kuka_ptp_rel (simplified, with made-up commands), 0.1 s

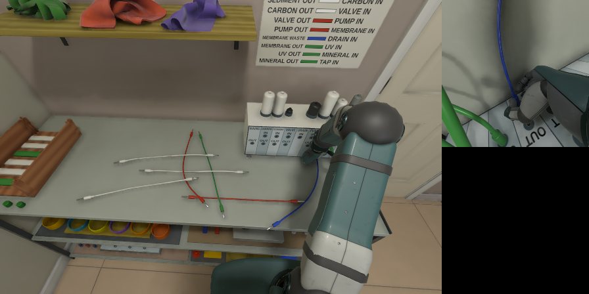R joints 21 46 97 14 -129, 623 -255 833, 45 -67 -58, 1 66 -75, 10, tips 18 29 106, 18 66 108, 7 42 71. Torso joints 609. Base. Head 2 48. Camera 20 175 1559, 67 2 -74, 4 -100 0

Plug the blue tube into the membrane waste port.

PTP_REL {A1 -0.97, A2 -2.94, A3 1.96, A4 0.67, A5 1.01}
GRIP(17.1)
SET_thumb({thumb_x -0.5, thumb_y 1.0, thumb_z -1.3})
SET_index({index_x 0.4, index_y -1.9, index_z 0.4})
